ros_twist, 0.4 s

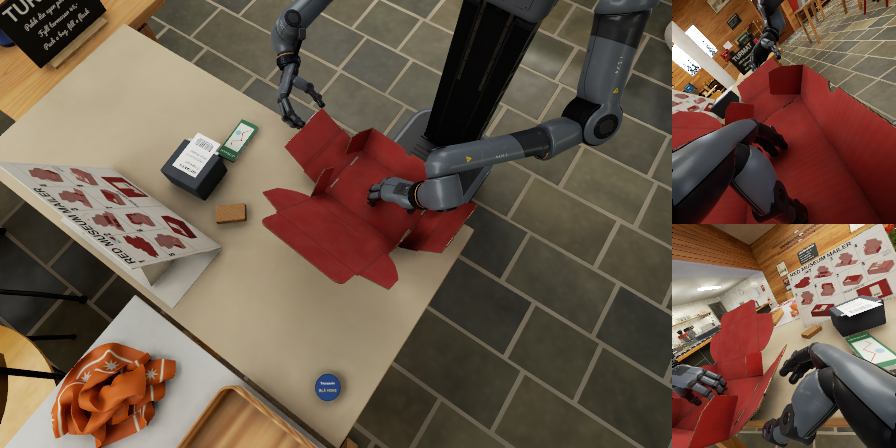R 456 -253 880, 6 88 -47, 100 -7 -1, 63, tips 17 7 123, 27 87 125, 6 86 125, -16 87 121. L 512 70 818, 2 -1 -100, -12 99 -1, 76, tips 17 0 123, 28 -92 125, 6 -93 125, -17 -93 121. Base. Camera 930 245 1821, -26 -24 -93, -61 79 -4

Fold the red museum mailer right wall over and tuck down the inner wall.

right_twist: {linear: {x: 0.000, y: 0.000, z: 0.000}, angular: {x: 0.00, y: 0.00, z: 0.00}}
right_gripper: {position: 0.096}
right_thumb: {thumb_x: 0.000, thumb_y: -0.102, thumb_z: -0.042}
right_index: {index_x: 0.009, index_y: 0.087, index_z: -0.038}
right_middle: {middle_x: 0.000, middle_y: 0.106, middle_z: -0.040}
right_ring: {ring_x: -0.009, ring_y: 0.101, ring_z: -0.035}
left_twist: {linear: {x: 0.000, y: 0.000, z: 0.000}, angular: {x: 0.00, y: 0.00, z: 0.00}}
left_gripper: {position: 0.076}
left_thumb: {thumb_x: 0.000, thumb_y: 0.000, thumb_z: 0.000}
left_index: {index_x: 0.000, index_y: 0.000, index_z: 0.000}
left_middle: {middle_x: 0.000, middle_y: 0.000, middle_z: 0.000}
left_ring: {ring_x: 0.000, ring_y: 0.000, ring_z: 0.000}
cmd_vel: {linear: {x: 0.000, y: 0.000}, angular: {z: 0.000}}
